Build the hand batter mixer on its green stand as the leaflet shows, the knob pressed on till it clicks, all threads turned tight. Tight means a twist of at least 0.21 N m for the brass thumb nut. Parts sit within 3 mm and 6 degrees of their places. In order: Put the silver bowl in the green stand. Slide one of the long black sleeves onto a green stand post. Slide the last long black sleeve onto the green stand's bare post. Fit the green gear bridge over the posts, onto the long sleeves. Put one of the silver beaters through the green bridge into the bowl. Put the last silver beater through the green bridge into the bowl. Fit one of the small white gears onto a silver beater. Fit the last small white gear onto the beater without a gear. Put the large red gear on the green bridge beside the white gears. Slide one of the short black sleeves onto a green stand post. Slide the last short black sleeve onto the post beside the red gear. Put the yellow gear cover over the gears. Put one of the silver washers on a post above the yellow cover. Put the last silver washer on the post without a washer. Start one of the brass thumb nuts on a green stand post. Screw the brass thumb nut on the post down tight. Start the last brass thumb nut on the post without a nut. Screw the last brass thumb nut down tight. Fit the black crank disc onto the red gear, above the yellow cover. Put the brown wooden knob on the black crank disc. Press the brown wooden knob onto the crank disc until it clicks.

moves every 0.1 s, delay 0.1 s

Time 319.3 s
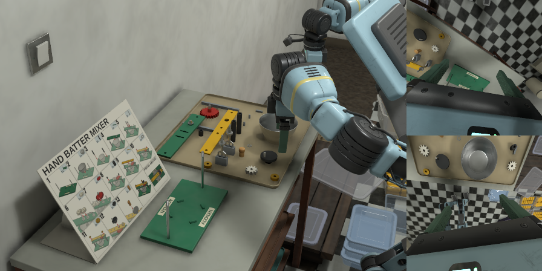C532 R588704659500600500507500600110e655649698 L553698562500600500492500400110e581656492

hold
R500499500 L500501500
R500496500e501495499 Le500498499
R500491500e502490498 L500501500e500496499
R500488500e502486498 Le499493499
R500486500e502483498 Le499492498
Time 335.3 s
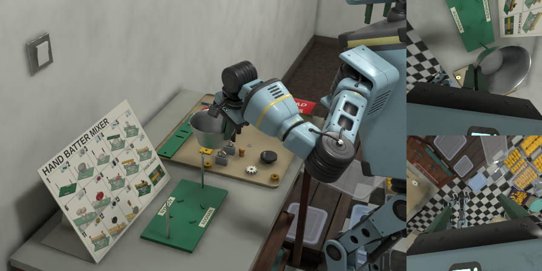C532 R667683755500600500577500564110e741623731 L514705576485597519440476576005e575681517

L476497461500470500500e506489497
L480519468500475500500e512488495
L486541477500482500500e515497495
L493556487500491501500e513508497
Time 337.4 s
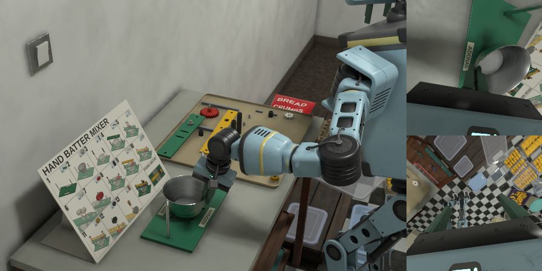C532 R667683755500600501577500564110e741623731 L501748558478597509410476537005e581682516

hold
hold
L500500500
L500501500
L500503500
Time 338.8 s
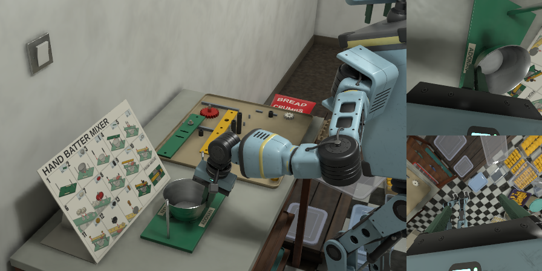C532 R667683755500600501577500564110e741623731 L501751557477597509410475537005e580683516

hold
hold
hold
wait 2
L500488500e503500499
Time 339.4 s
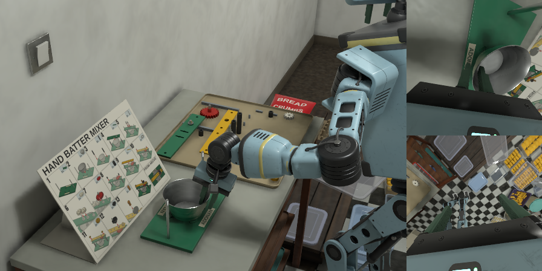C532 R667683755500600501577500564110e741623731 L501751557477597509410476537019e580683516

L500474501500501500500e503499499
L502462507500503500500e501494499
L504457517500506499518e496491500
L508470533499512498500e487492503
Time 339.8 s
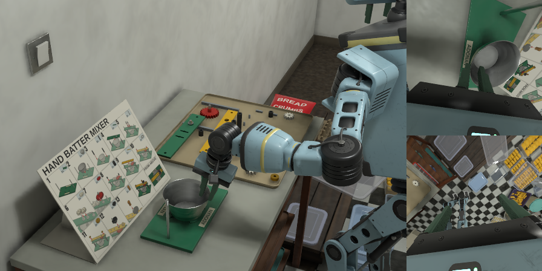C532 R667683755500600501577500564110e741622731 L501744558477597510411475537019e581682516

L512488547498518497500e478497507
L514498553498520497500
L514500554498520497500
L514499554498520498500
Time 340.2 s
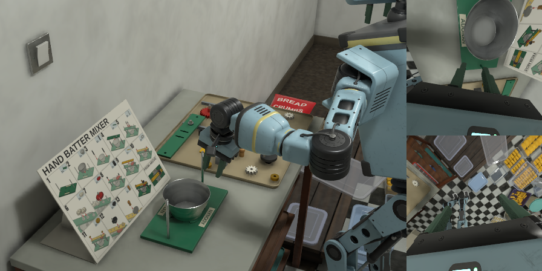C532 R667683755500600501577499564110e741622731 L507734576483598512421479558037e573679518

L514499554498521498500e464495518
L514499554498521498500e461498524
L513499554498520498500
L514500553498520498500
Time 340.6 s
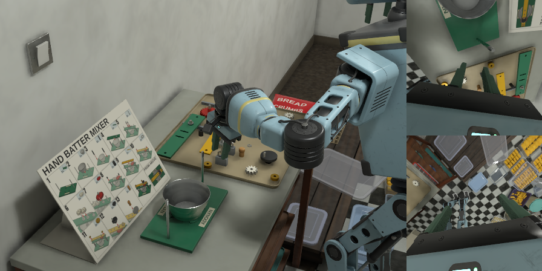C532 R667682755500600501577500564110e741622730 L513733600490599513442484580037e558677526

L513498553498520498500
L514500553497520498500
L513500553497520499500
L513499553497520499500
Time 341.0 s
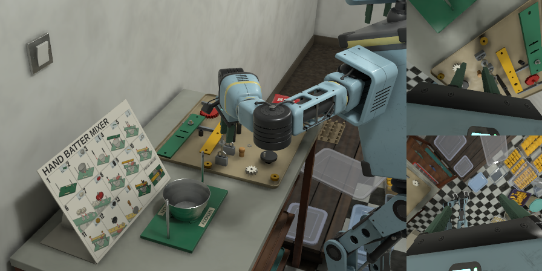C532 R667683755500600501577500564110e741623730 L518733620496599511465488593037e540673542

L513499553497520499500
L513499553497520500500e473491556
L513499553498521500500e479490556
Re500500500 L513498553498520501500e484492558
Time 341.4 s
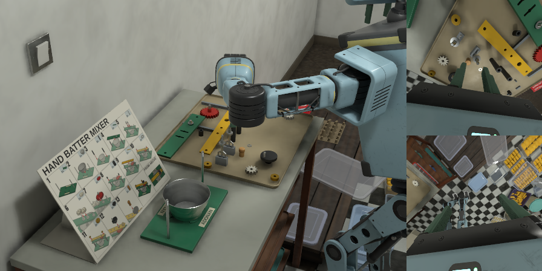C532 R667683755500600501577499564110e741623731 L525733646500600506498494600037e527671565

L513500552497520501500e488494560
L512503550497519500500e492498557
L511503547498518500500e497498551
L508515532498513501500e500504539
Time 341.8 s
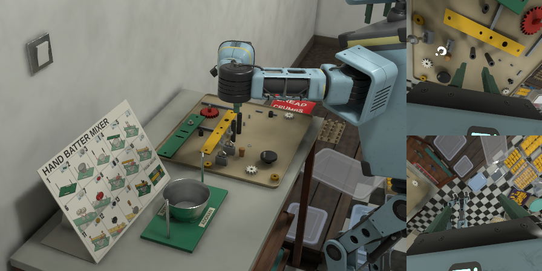C532 R667682755500600501577499564110e741622730 L531733668501600501528498596037e521668591

L504520519500507501500e501506522
L501519507
L500512501
L500504500
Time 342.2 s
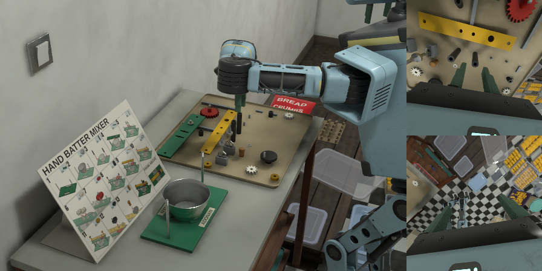C532 R667683755500600501577500564110e741622731 L534740678500600499540500592037e522670603

L500502500500500500500
hold
hold
hold
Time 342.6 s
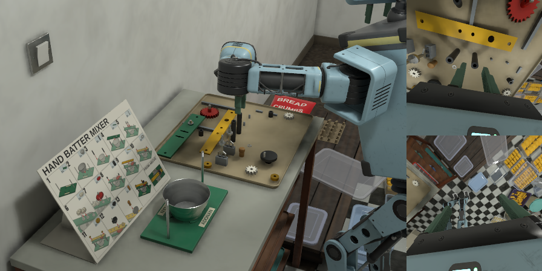C532 R667683755500600501577500564110e741622731 L533741678500600500540500592037e522671603

L500510500
L499519501
L499520501
L500514501
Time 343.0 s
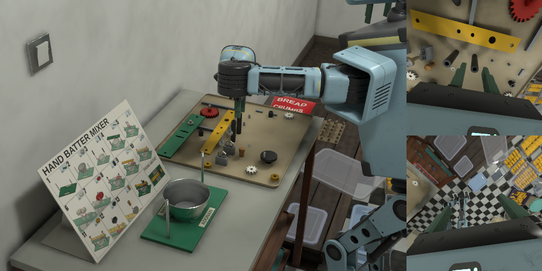C532 R667683755500600501577500564110e741622731 L533746678500600500540500592037e522672604

L500507500
hold
hold
L500501500500500500473
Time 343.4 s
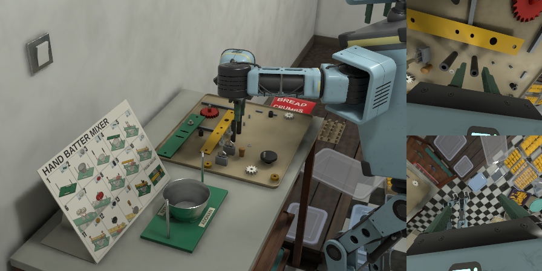C532 R667683755500600501577500564110e741622731 L533749678500600500540500592037e522674604

hold
hold
hold
hold
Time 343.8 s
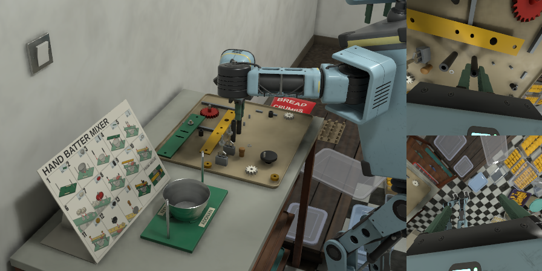C532 R667683755500600501577500564110e741622731 L533749678500600500540500592017e522674604

hold
L501487500
L501473499
L499457497
L498448491
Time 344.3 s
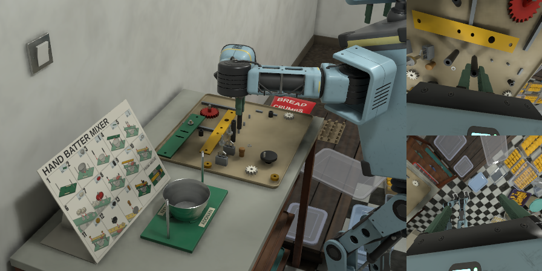C532 R667683755500600501577500564110e741622731 L533742678500600500540500592017e522672603

L494449477e500478472
L491457461e502481459
L488470449e504493446
L486480443e508501442
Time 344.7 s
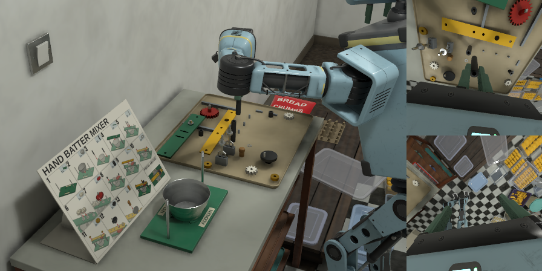C532 R667682755500600501577500564110e741622731 L530721666500600500540500592017e522664592

L485488440
L484486441500499500500
L485490440
L484488440500500500500
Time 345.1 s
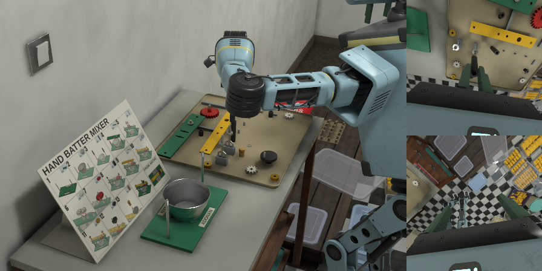C532 R667683755500600501577500564110e741622731 L523715640500600500539500592017e527666566

L483488440
L481488441
L480488442
L478488443e526514469
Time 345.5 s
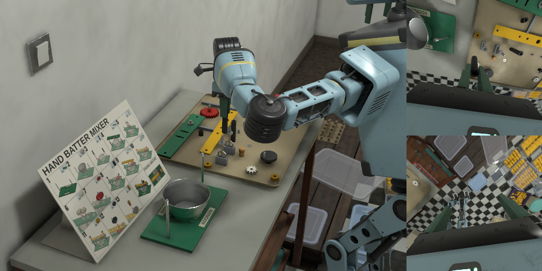C532 R667683755500600501577500564110e741622731 L517711618500600501539499592017e538671545

L477489443e524514475
L476489443500499500500
L474488444e521499483
L473488444e517490486
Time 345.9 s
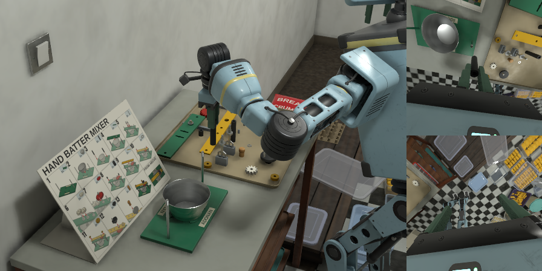C532 R667683755500600501577500564110e741623730 L505705590500600501539499592017e549676533

L472489445e515482488
L471489445e511478492
L470488446e507475496
L469488446e503474500
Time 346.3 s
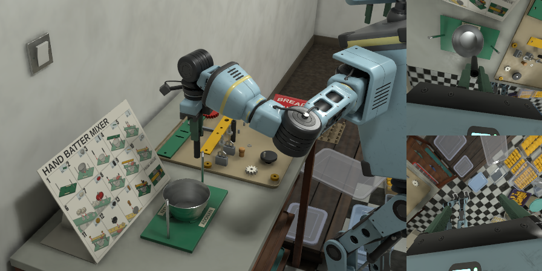C532 R667683755500600501577500564110e741623731 L493700566501600500539499592017e555670528

L469489446500499501500e498473504
L470490448e493475509
L473494453e488482512
L477500462e485496513
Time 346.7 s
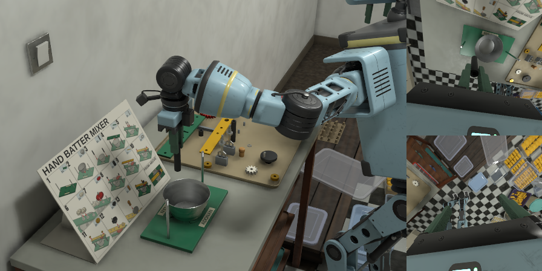C532 R667683755500600501577500564110e741622731 L481695543501600501538499593017e555659529

L485510478
L493517492
L498515500
L499509501
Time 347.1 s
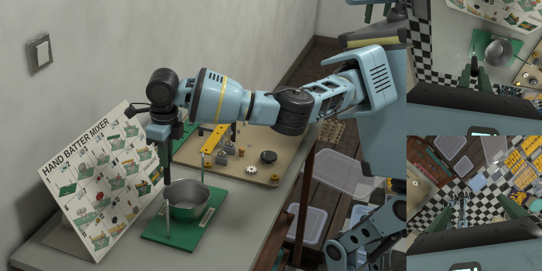C532 R667683755500600501577500564110e741623730 L476698534500600501538499592017e551658532

hold
hold
hold
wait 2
L500512500499500500500
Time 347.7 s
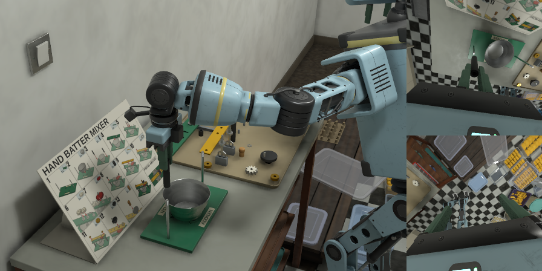C532 R667683755500600501577500564110e741623731 L475701535500600500538500593017e551659532

L499524500
L499526500499500500500
L499520500
L500511500
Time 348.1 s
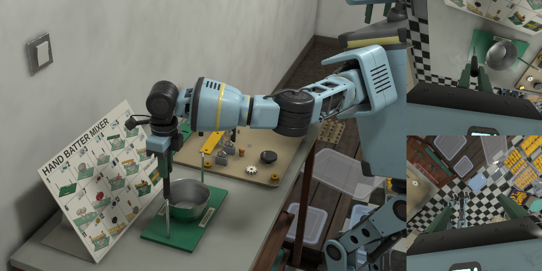C532 R667683755500600501577500564110e741623731 L475708535500600499538501592017e552659532

hold
hold
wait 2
L499501500
L499502500
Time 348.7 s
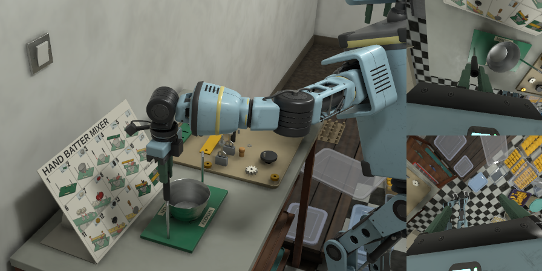C532 R667683755500600501577500564110e741623730 L475711535500600499538501592017e552659531

L500504500
L500505500
L500505500
L500505501
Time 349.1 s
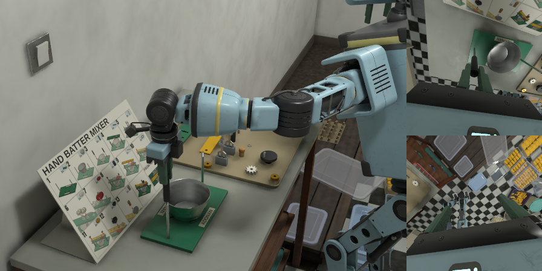C532 R667683755500600501577500564110e741623731 L475712535500600499538501592017e552660531

L500505501
L500505500
L500506500
L500506500
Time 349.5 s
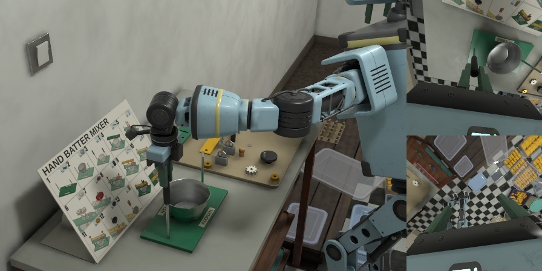C532 R667683755500600501577500564110e741623731 L475715535500600499538501592017e552660531

L500505500
L500505500
hold
L500500500
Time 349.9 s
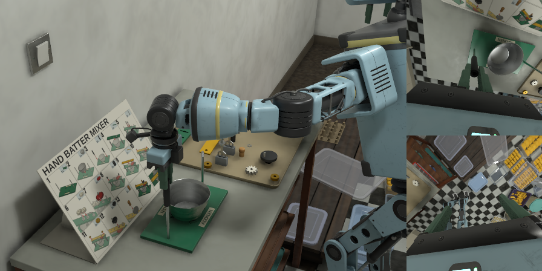C532 R667683755500600501577500564110e741623730 L475717535500600499538501592017e552660531

hold
hold
hold
L500500500
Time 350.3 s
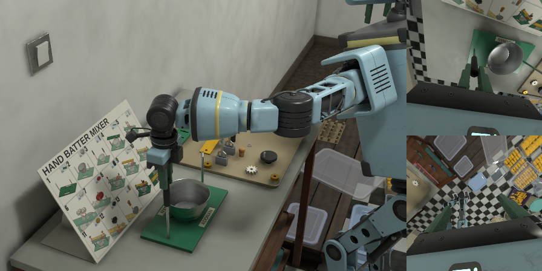C532 R667683755500600501577500564110e741623731 L475717535500600499538501592017e552660531

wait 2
L500501501
hold
L499501501
L499501500500500500500
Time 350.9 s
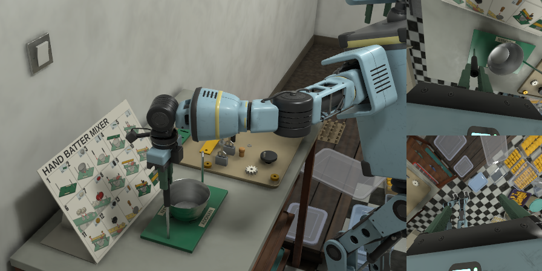C532 R667683755500600501577500564110e741623731 L475717535500600499538501592017e552660531

L498501500
L499501499
L500501498
hold
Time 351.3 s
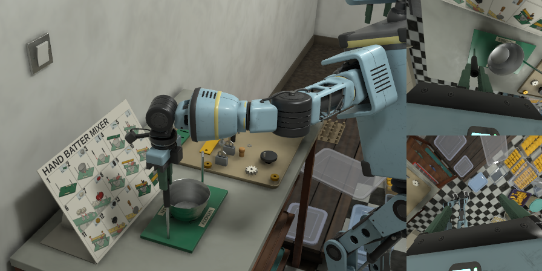C532 R667683755500600501577500564110e741623730 L475717535501600499538501592017e552660532

L501501499
L502501500
hold
L501500501
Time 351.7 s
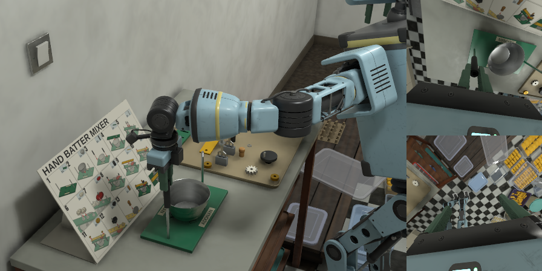C532 R667683755500600501577500564110e741623730 L475718535500600499538501592017e552660531

L500501502
hold
L499501500
hold
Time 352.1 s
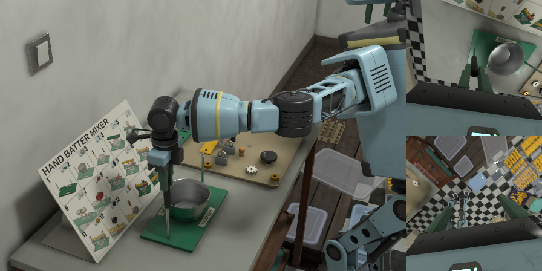C532 R667683755500600501577500564110e741623731 L475718535500600498538502593017e552660531

hold
hold
L500510499
L500522499
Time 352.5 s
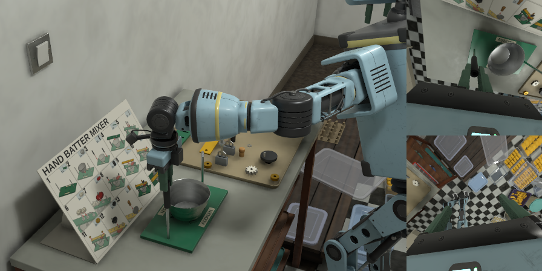C532 R667683755500600501577500564110e741623731 L475718535500600499538501592017e552660531

L500532500
L500537500
L500539500
L500538500
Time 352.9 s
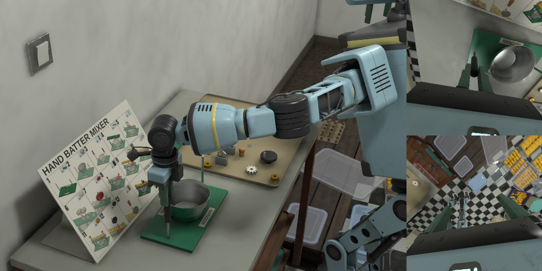C532 R667683755500600501577500564110e741623730 L475731535500600499538501592017e551662532

L499532500
L499524500
L500516500
L500510500
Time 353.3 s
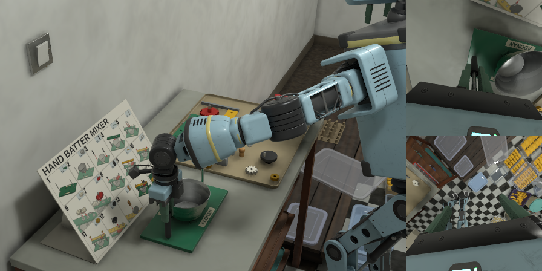C532 R667683755500600501577500564110e741623731 L475745535500600499538501592017e548665534

hold
L500501500
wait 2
L500501500500500500511
hold
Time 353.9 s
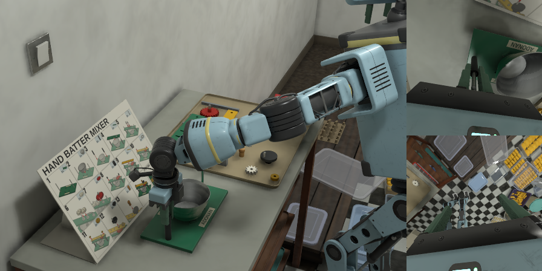C532 R667683755500600501577500564110e741623731 L475747535500600499538501592017e547665535

hold
hold
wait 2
L500487500
L500472500e508494494
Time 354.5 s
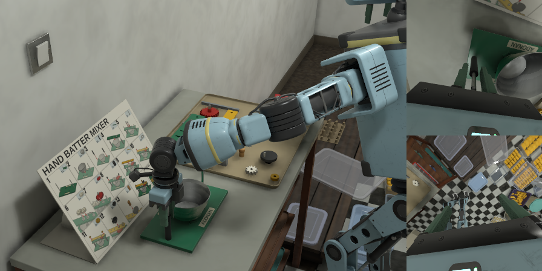C532 R667683755500600501577500564110e741623731 L475747535500600499538501592028e547665535

L500455500e510493492
L501445504500500500508
L505452519
L509468538
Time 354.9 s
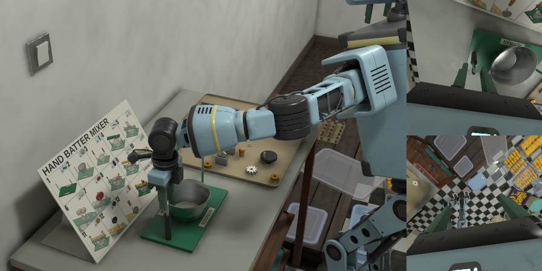C532 R667683755500600501577500564110e741622730 L475730535500600499538501593036e551662532

L512486553
L514500560e498501501
L515506564e494505504
L516507565500501499500e489507508
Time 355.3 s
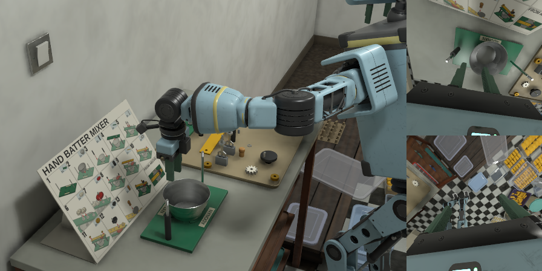C532 R667683755500600501577500564110e741622731 L480722556500600498538502593036e553659531

L517507564500501499500
L517506563
L519507562
L521507562
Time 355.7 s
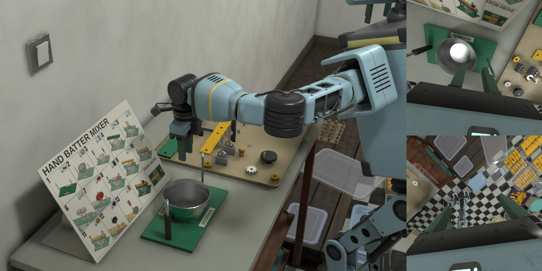C532 R667683755500600501577500564110e741623730 L488724583500600498539502592036e547663535

L523507561
L525506561500501500500
L526506560
L528506559
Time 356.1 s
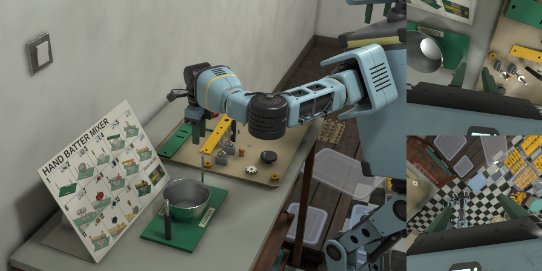C532 R667683755500600501577499564110e741623730 L498727610500600498539502592036e538670545

L529506558
L531506558e480521540
L531506557e481518547
L531506557
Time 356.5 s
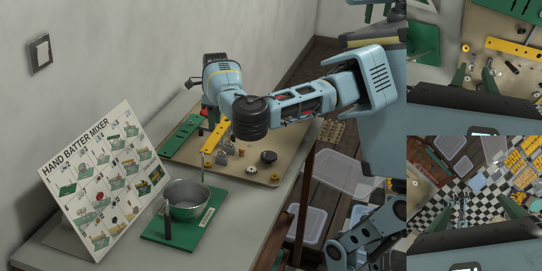C532 R667683755500600501577499564110e741623730 L511730635500600499539501592036e529680561

L531508556
L528510551500501500500
L520517537
L512523522
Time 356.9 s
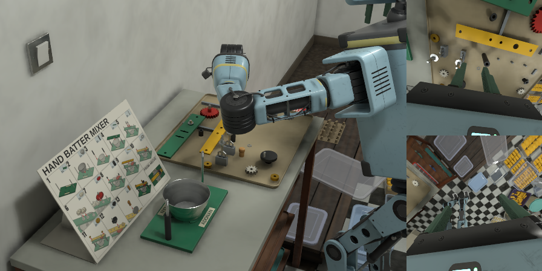C532 R667683755500600501577499564110e741623730 L523732656500600499540501592036e524688583

L505521509
L501513503
L500506501
hold
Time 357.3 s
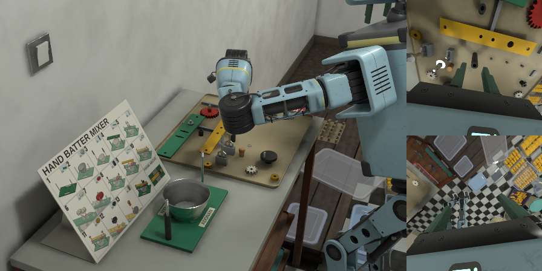C532 R667683755500600501577500564110e741623730 L527741664500600498540501592036e524692588

L500500499
hold
hold
hold
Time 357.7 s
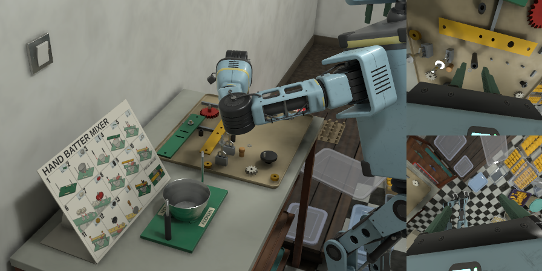C532 R667683755500600501577500564110e741623730 L527741664500600499540501592036e524693588

L500510500501500500500
L500519499
L500519499501499500500
L500513500
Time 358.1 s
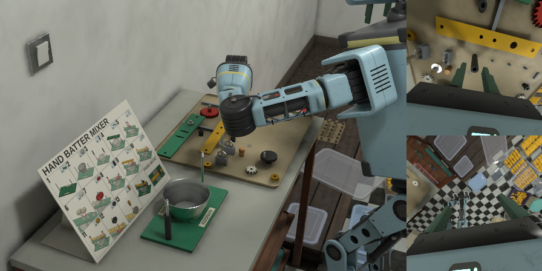C532 R667683755500600501577500564110e741623731 L527747664500600499540500592036e524694587

L500507500
hold
hold
L500500500500500500474
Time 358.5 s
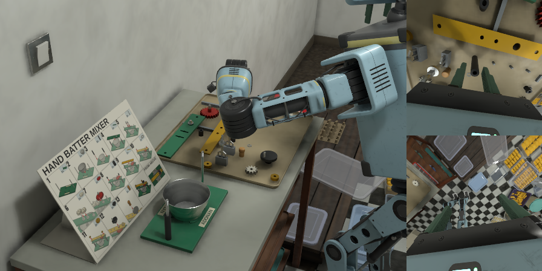C532 R667683755500600501577500564110e741623730 L527749664500600500539500592036e525695587

hold
hold
hold
hold
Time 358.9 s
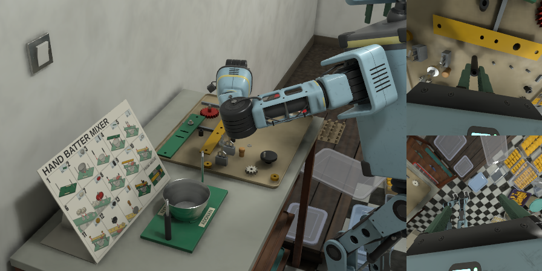C532 R667683755500600501577500564110e741623730 L527749664500600500539500592017e525695587

hold
L500487501
L500471500
L498454496
L496445489
